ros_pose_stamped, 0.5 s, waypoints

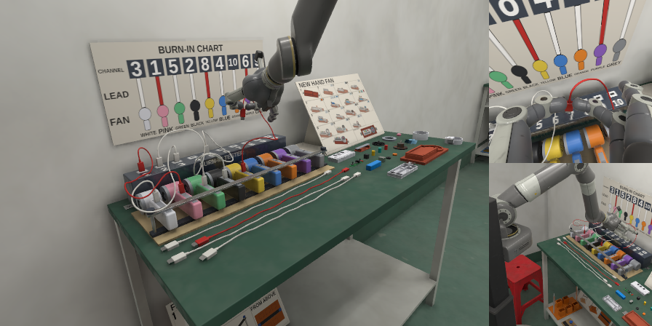R 731 -359 218, 73 -48 -48, -62 -76 -19, 8, tips 0 -18 158, 30 95 176, 0 13 161, -30 95 176. Base. Camera 325 423 341, 45 -83 -33, -89 -45 -7
pose: {position: {x: 0.7314, y: -0.3588, z: 0.2180}, orientation: {x: 0.792, y: -0.335, z: 0.503, w: 0.092}}
gripper: {position: 0.0081}
thumb: {thumb_x: 0.0000, thumb_y: -0.0182, thumb_z: 0.1582}
index: {index_x: 0.0303, index_y: 0.0949, index_z: 0.1763}
middle: {middle_x: 0.0000, middle_y: 0.0133, middle_z: 0.1607}
ring: {ring_x: -0.0303, ring_y: 0.0951, ring_z: 0.1759}
base: {forward: 0.0000, left: 0.0000, turn_left: 0.000}

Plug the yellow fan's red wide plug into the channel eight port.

pose: {position: {x: 0.7611, y: -0.4120, z: 0.1685}, orientation: {x: 0.803, y: -0.180, z: 0.547, w: 0.152}}
gripper: {position: 0.0000}
thumb: {thumb_x: 0.0000, thumb_y: -0.0092, thumb_z: 0.1530}
index: {index_x: 0.0303, index_y: 0.0955, index_z: 0.1760}
middle: {middle_x: 0.0000, middle_y: -0.0017, middle_z: 0.1517}
ring: {ring_x: -0.0303, ring_y: 0.0948, ring_z: 0.1756}
